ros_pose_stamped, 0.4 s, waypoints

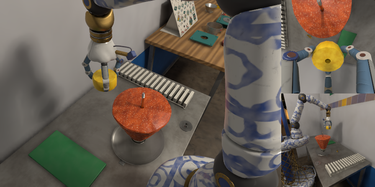R 503 -103 361, 1 1 -100, 26 97 1, 73, tips 0 -45 147, 38 22 146, -38 22 146. Base. Camera 182 244 767, 33 -63 -71, -85 -52 7
pose: {position: {x: 0.5033, y: -0.1030, z: 0.3610}, orientation: {x: 0.130, y: 0.992, z: 0.003, w: 0.003}}
gripper: {position: 0.0726}
thumb: {thumb_x: 0.0000, thumb_y: -0.0453, thumb_z: 0.1465}
index: {index_x: 0.0380, index_y: 0.0218, index_z: 0.1463}
middle: {middle_x: -0.0378, middle_y: 0.0223, middle_z: 0.1462}
base: {forward: 0.0000, left: 0.0000, turn_left: 0.000}

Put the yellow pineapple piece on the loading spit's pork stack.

pose: {position: {x: 0.4508, y: -0.1704, z: 0.3790}, orientation: {x: 0.226, y: 0.974, z: 0.000, w: -0.001}}
gripper: {position: 0.0579}
thumb: {thumb_x: 0.0000, thumb_y: -0.0320, thumb_z: 0.1447}
index: {index_x: 0.0209, index_y: 0.0128, index_z: 0.1427}
middle: {middle_x: -0.0214, middle_y: 0.0118, middle_z: 0.1422}
base: {forward: 0.0000, left: 0.0003, turn_left: 0.000}
